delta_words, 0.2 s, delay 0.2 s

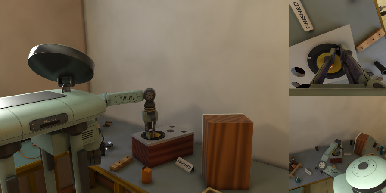R 19 526 1361, 0 100 0, -98 0 -21, 13. Base. Camera 701, -1 21 98, 100 3 0

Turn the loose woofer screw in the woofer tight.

R left 5 near 4 ccw 53 B500500500
